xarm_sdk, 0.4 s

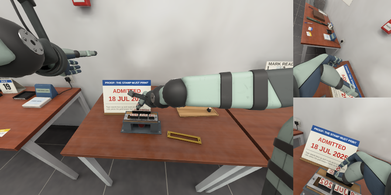R 493 -4 156, 16 51 -85, 97 -25 3, 5, tips 13 27 104, 14 50 105, 6 38 53, -9 36 47. L 478 160 381, 86 -46 -22, -34 -84 42, 81, tips 13 10 103, 18 -89 104, 3 -89 105, -11 -90 102. Base. Camera 139 -8 475, 79 -8 -61, -10 -100 0
right.set_servo_cartesian([493.0, -4.4, 155.8, 177.9, -32.0, 76.3])
right.set_gripper_position(49)
right.move_thumb(13.0, 26.8, 103.9)
right.move_index(13.7, 50.3, 105.1)
right.move_middle(5.6, 37.8, 52.7)
right.move_ring(-9.1, 35.8, 47.3)
left.set_servo_cartesian([477.5, 160.0, 380.5, 116.9, -61.6, 37.9])
left.set_gripper_position(850)
left.move_thumb(12.6, 10.3, 103.3)
left.move_index(17.7, -89.0, 104.3)
left.move_middle(3.4, -89.5, 105.3)
left.move_ring(-10.6, -90.1, 102.1)
base.move(0.0, 0.0, 0.0)

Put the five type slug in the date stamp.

right.set_servo_cartesian([475.8, 45.1, 146.5, 179.9, -33.4, 81.4])
right.set_gripper_position(0)
right.move_thumb(13.7, 38.6, 100.4)
right.move_index(15.0, 39.9, 101.3)
right.move_middle(5.6, 37.9, 52.6)
right.move_ring(-9.1, 35.9, 47.3)
left.set_servo_cartesian([477.5, 160.8, 380.4, 116.9, -61.5, 37.8])
